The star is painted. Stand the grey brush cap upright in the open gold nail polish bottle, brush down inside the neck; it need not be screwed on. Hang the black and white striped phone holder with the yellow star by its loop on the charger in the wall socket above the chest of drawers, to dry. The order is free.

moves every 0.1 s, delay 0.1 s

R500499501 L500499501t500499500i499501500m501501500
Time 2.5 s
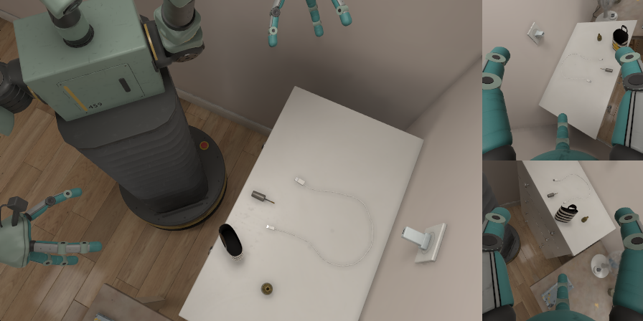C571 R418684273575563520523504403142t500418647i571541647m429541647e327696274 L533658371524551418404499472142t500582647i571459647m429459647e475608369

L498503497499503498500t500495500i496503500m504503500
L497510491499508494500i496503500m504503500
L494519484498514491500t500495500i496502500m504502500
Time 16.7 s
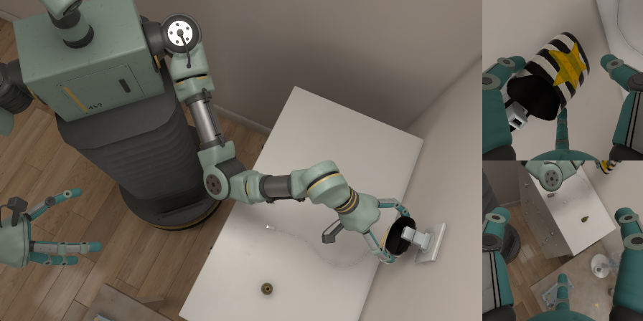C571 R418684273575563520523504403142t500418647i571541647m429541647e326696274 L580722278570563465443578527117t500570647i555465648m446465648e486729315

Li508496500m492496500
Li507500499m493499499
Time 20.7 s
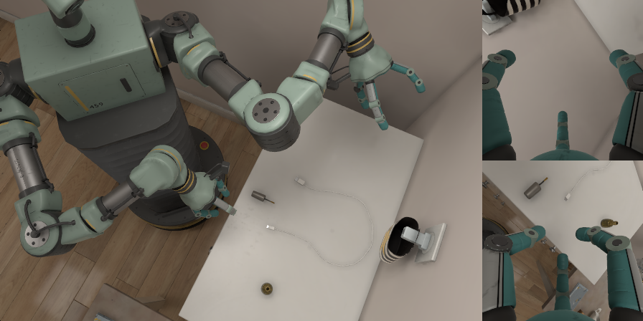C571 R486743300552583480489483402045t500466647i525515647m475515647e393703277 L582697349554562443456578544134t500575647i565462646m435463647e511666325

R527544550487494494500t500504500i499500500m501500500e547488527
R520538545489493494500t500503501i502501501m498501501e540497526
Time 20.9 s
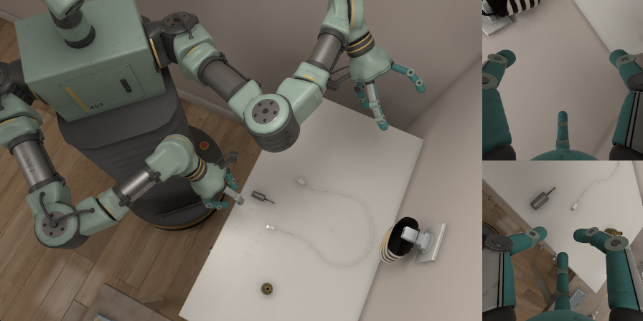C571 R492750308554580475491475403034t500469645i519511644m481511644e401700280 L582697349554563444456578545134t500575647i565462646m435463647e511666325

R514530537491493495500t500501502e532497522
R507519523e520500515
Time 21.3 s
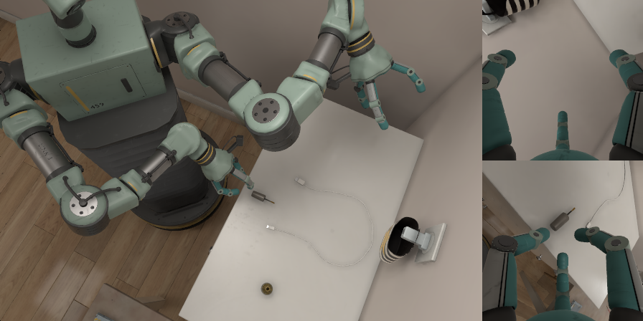C571 R497760319560575471496466406039t500471647i524514647m476514647e413698288 L582697349554563444456578545134t500575647i565462646m435463647e511666325

hold
hold
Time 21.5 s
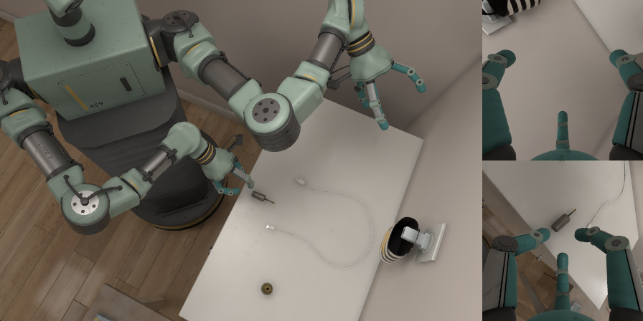C571 R497760319560574471496466406040t500472647i524514647m476514647e414697289 L582697348554563444456578545134t500575647i565462646m435463647e511665325

hold
hold
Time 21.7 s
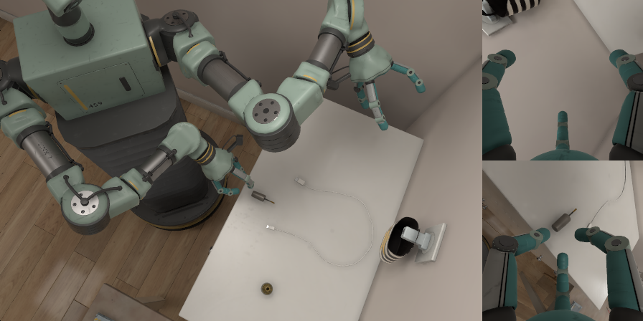C571 R497760319560575471496467406040t500472647i524514647m476514647e414697289 L582697349554563444456578545134t500575647i565462646m435463647e511666325

hold
R498497501 L497497501
R497497501
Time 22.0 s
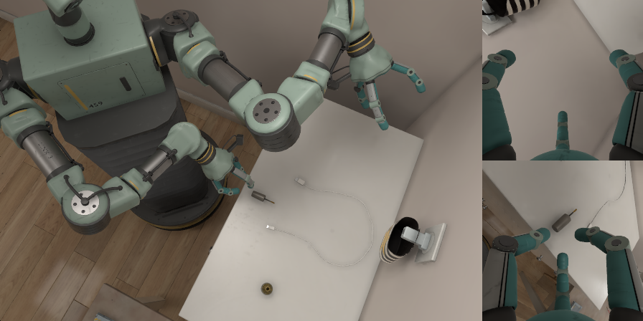C571 R497760319560575471496467406040t500472647i524514647m476514647e414697289 L582697349554563444456578545134t500575647i565462646m435463647e511666325

hold
hold
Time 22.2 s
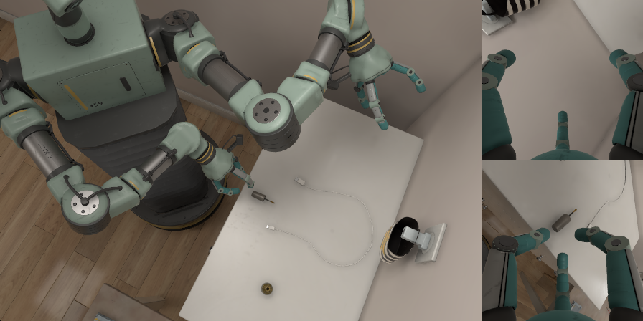C571 R497760319560575471496467406040t500472647i524514647m476514647e414697289 L582697349554563444456578545134t500575647i565462646m435463647e511665325

hold
R507509497e503505503 L498498501
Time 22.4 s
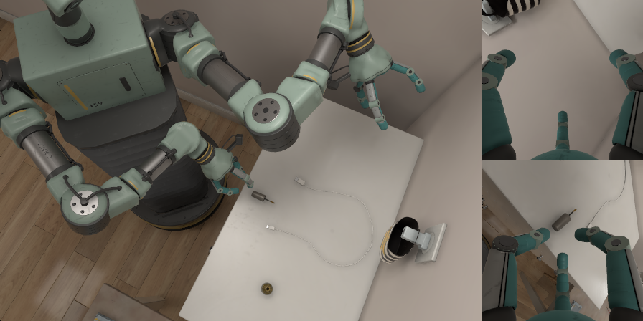C571 R496760319560575471496467406040t500472647i524514647m476514647e414697289 L582697349554563444456578545134t500575647i565462646m435463647e511665325

R516519493e506513506
R522527490e507520508
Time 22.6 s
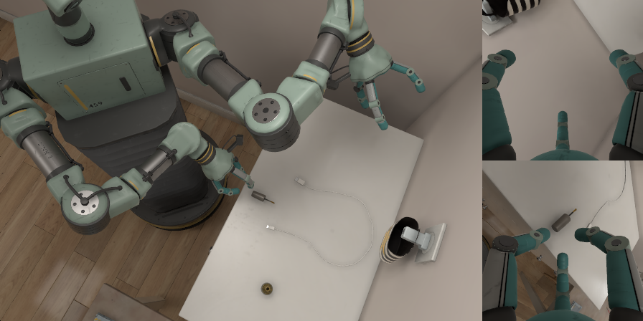C571 R497761319560575471496467406040t500472647i524514647m476514647e414697289 L582697349554563444456578545134t500575647i565462646m435463647e511665325

R522528489
R519525491
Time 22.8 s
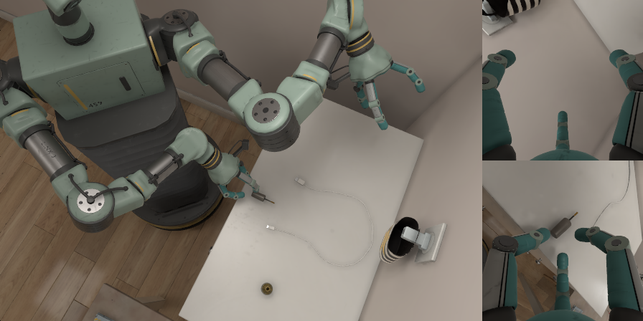C571 R502766317560575471496467406040t500472647i524514647m476514647e415700290 L582697349554563444456578545134t500575647i565462646m435463647e511665324

R516521492
R510514495
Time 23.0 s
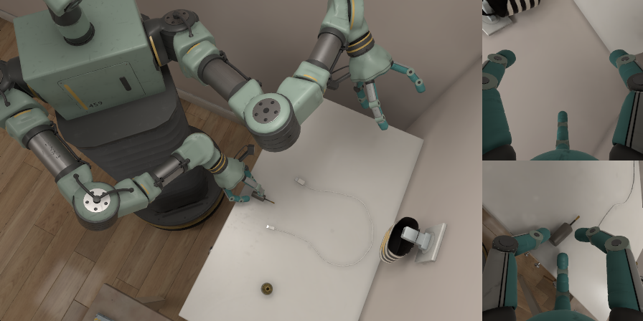C571 R505770315560575471496467406040t500472647i524514647m476514647e416703292 L582697349554563444456578545134t500575647i565462646m435463647e511665324

hold
hold
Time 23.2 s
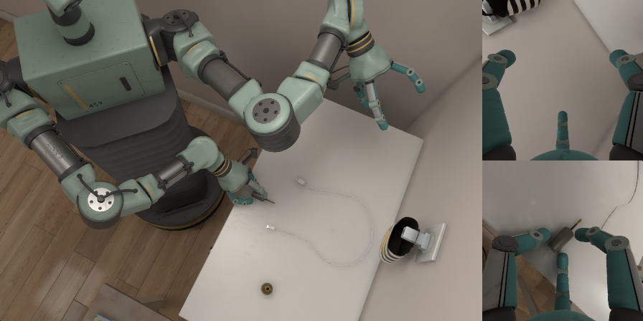C571 R507773314560575471496467406039t500472647i524514647m476514647e417706293 L582697349554563444456578545134t500575647i565462646m435463647e511665324

hold
hold
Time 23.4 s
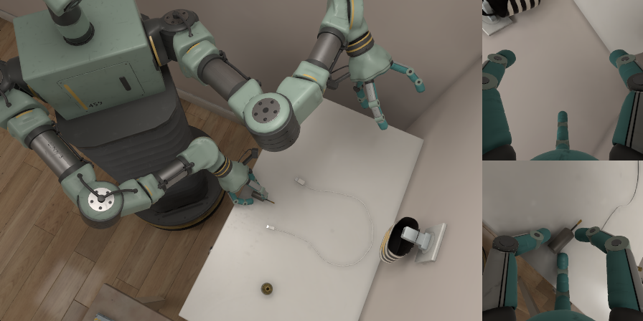C571 R507773314560575471496467406039t500472647i524514647m476514647e417707293 L582697349554563444456578545134t500575647i565462646m435463647e511665324

Rt500505500i496498500m504498500
Rt500512500i490494500m510494500
Rt500504499i495497499m505497499
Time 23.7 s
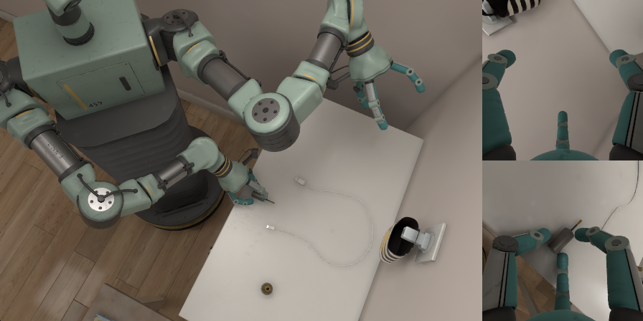C571 R507773314560575471496467406038t500473647i524514647m476514647e417707293 L582697349554563444456578545134t500575647i565462646m435463647e511665324

Rt500508497i490494496m510494496
Rt500511495i486492493m514492493
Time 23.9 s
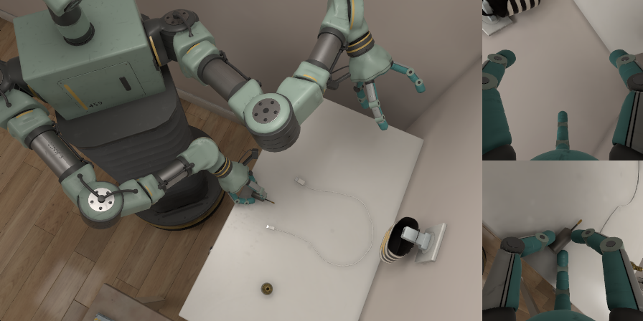C571 R507773314560575471496467406024t500481647i518510647m482510647e417707293 L582697349554563444456578545134t500575647i565462646m435463647e511665324

Rt500503501i498499501m502499501
Rt500497501i503502503m496501502
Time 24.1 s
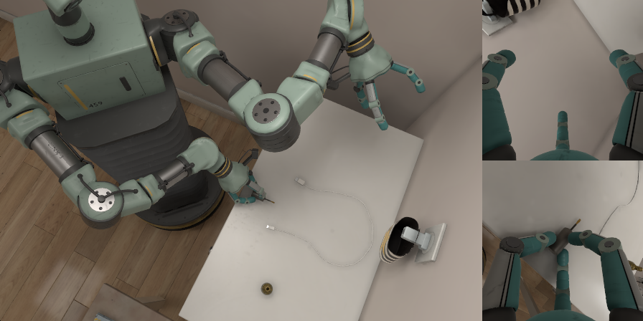C571 R507773314560575471496467406017t500482645i513507644m486510645e417707293 L582697349554563444456578545134t500575647i565462646m435463647e511665324

Rt500501499i502501501m502496498
Rt500506496i494497496m508493494
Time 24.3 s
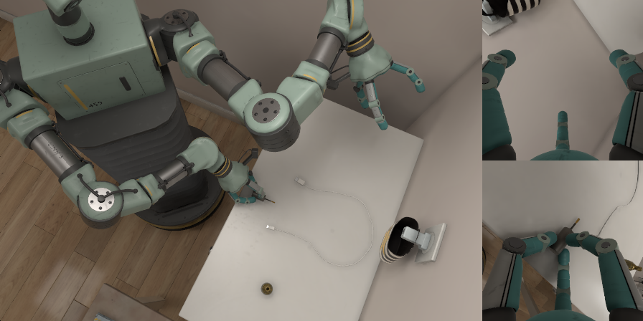C571 R507773314560575471496467406019t500481647i513508645m485511646e417707293 L582697349554563444456578545134t500575647i565462646m435463647e511665324

Rt500506497i494496496m508495496
R499496501t500503499i498499499m503497499
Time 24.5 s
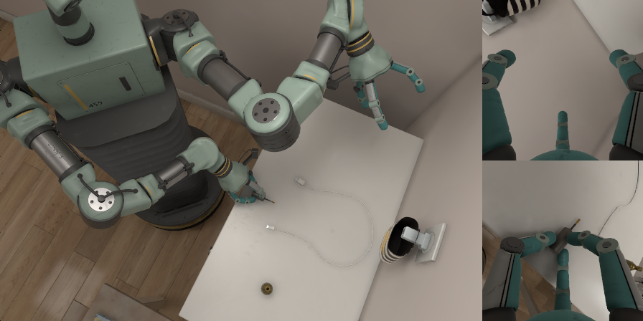C571 R507773314560575471496467406018t500481646i513507645m485509645e417707293 L582697349554563444456578545134t500575647i565462646m435463647e511665324

R498484501t500504499i499499500m504496499
R499470500501501499500t500505498i498499499m505495497
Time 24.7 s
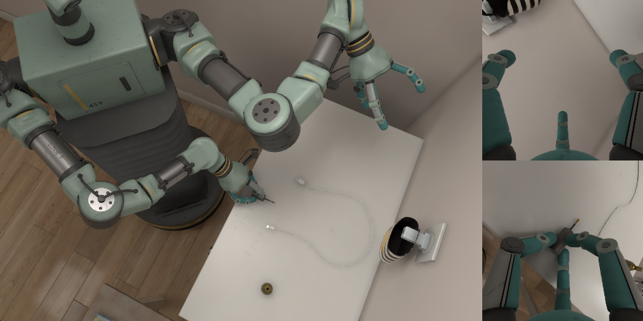C571 R507773314560575471496467406016t500482645i511506643m486510645e417706293 L582697349554563444456578545134t500575647i565462646m435463647e511665324

R499459495504505497500i497498499m505495497
R499457490509509495500t500503499i500500501m502496499
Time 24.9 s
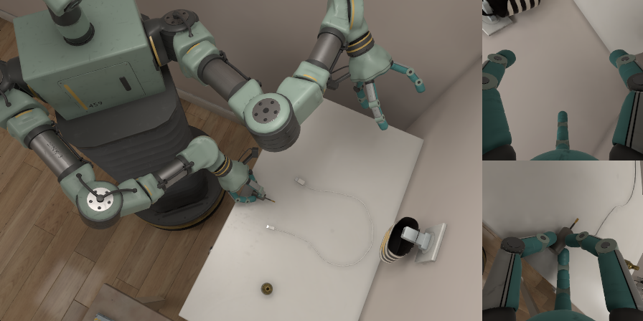C571 R507770314560575471496467406016t500482646i511506644m486510645e417704292 L582697349554563444456578545134t500575647i565462646m435463647e511665324

R499462484513514494500i501500501
R499469481516516493500
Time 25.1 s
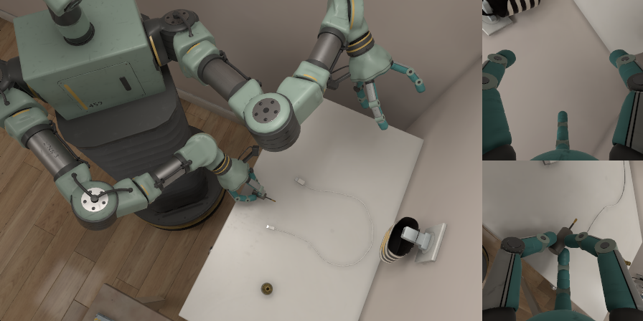C571 R507763313561574471492470405015t500482645i510506643m486510645e416700291 L582697349554563444456578545134t500575647i565462646m435463647e511665324

R499474480517518492500t500504499i499500500m503495498
R499478479517518492500
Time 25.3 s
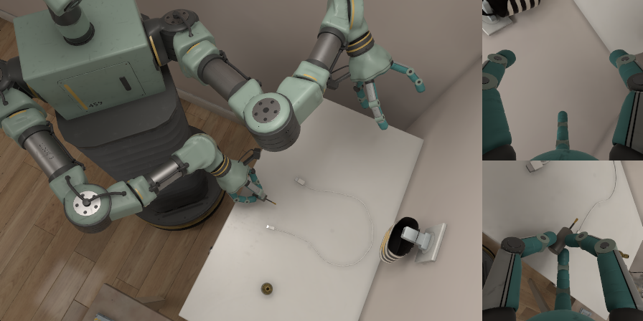C571 R507757310561574472483479404016t500482646i511506644m485510646e414699289 L582697349554563444456578545134t500575647i565462646m435463647e511665324

R500478480517518492500
R500479479517518492500
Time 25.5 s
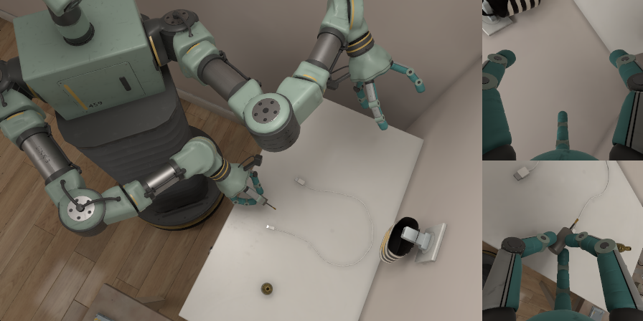C571 R507754307561574474472489405016t500482646i510506644m485510646e411700287 L582697348554563444456578545134t500575647i565462646m435463647e511665324

R499479480518518492500e489500492
R499480479518518493500e490499493
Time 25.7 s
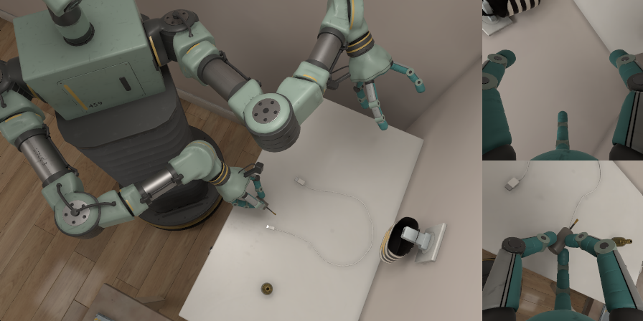C571 R508751303562574474463499407015t500482646i510506644m485510646e409701286 L582697349554563444456578545134t500575647i565462646m435463647e511665325

R499480480517518493500e491500494
R499481480517518493500e491505495
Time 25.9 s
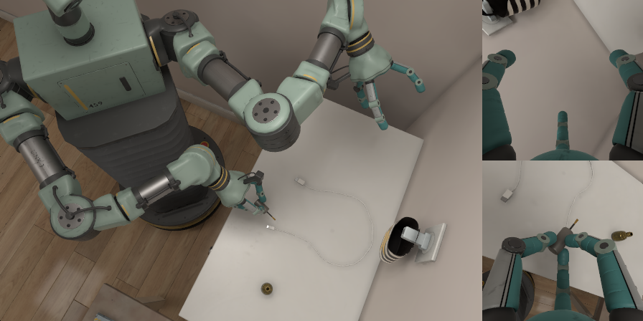C571 R508748300563574476454510412015t500482646i510506644m485510646e407701284 L582697349554563444456578545134t500575647i565462646m435463647e511665325

R499483480517518493500
R499484480518518493500
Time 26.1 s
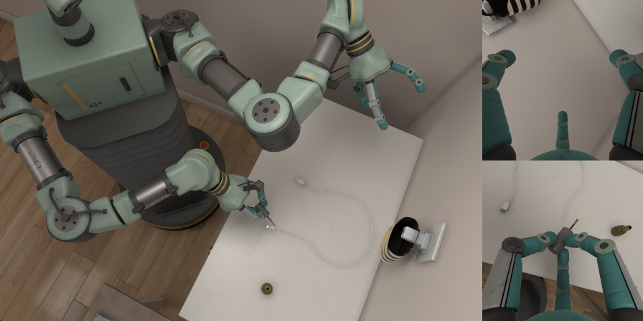C571 R508745296563574476446520419015t500482646i510506644m485510646e406701283 L582697349554563444456578545134t500575647i565462646m435463647e511665325

R500484480518518493500
R499485480518518493500
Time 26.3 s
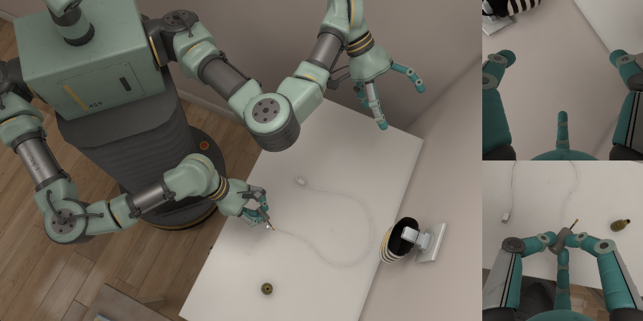C571 R508742293563574477439530427015t500482646i510506644m485510646e404702283 L582697349554563444456578545134t500575647i565462646m435463647e511665325

R500486480518518494500
R499487480518518494500
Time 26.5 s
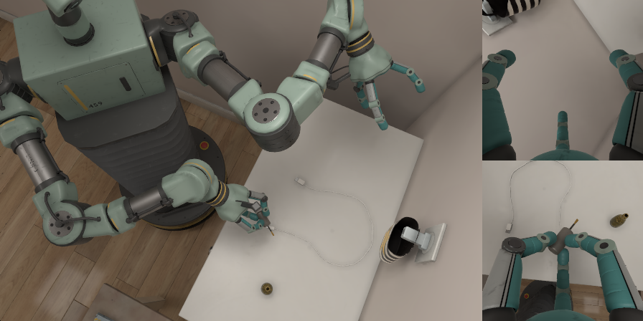C571 R508740290564574479433540437015t500482646i510506644m485510646e403703282 L582697349554563444456578545134t500575647i565462646m435463647e511665325

R499488480518518494500
R499490480518518494500
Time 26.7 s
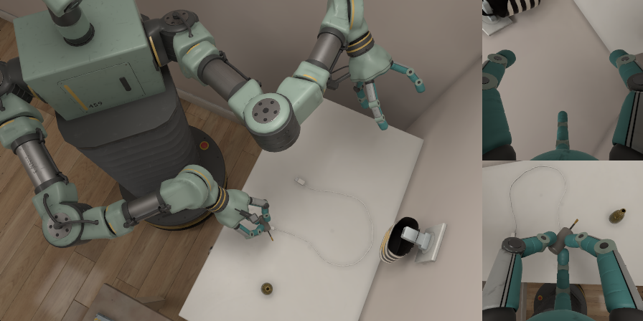C571 R508738286564574480429548448015t500482646i510506644m485510646e403704282 L582697349554563444456578545134t500575647i565462646m435463647e511665325

R499491479518518494500
R499491480518518494500
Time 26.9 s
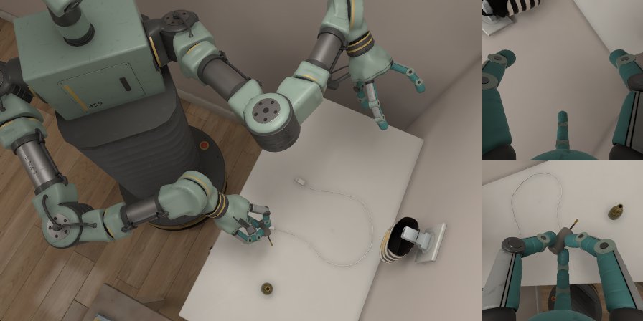C571 R509737283565574481426555461015t500482646i510506644m485510646e402706282 L582697349554563444456578545134t500575647i565462646m435463647e511665325

R499493480518518495500
R499494480518517495500e501500500
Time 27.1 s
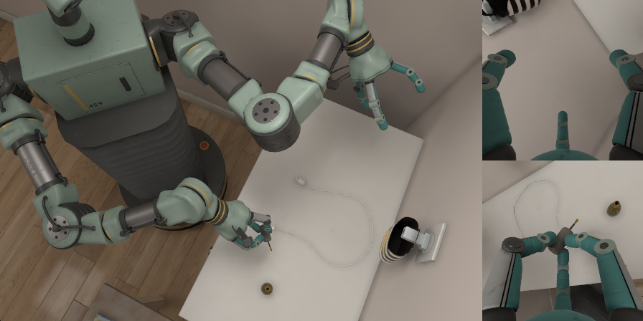C571 R509736280565574482425560474015t500482646i510506644m485510646e402707282 L582697349554563444456578545134t500575647i565462646m435463647e511665325

R500495480518517495500e501498500
R500496479518518495500e502500501
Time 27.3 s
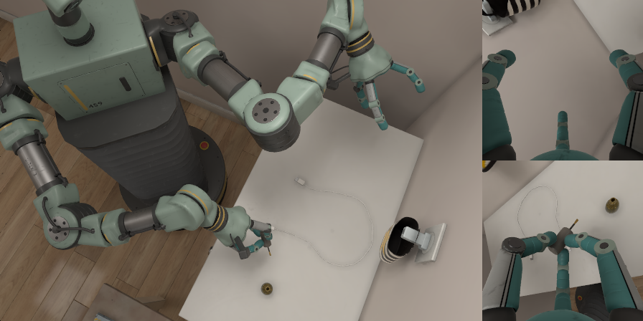C571 R509735276565574483424564488015t500482646i510506644m485510646e402708282 L582697349554563444456578545134t500575647i565462646m435463647e511665325

R499497480519518495500
R499498480519518495500
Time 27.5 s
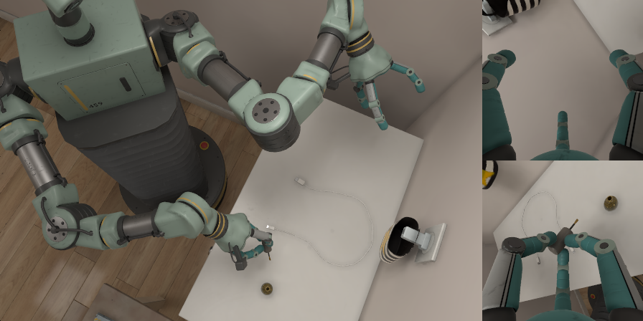C571 R509734273566574484426567502015t500482646i510506644m485510646e401707282 L582697349554563444456578545134t500575647i565462646m435463647e511665325

R499499480519518496500
R499500480518518496500
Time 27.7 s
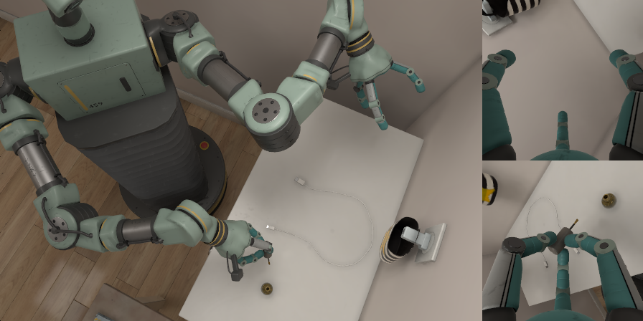C571 R509734270566574486428568517015t500482646i510506644m485510646e402708282 L582697349554563444456578545134t500575647i565462646m435463647e511665325

R499502481518518496500
R499503481518517496500
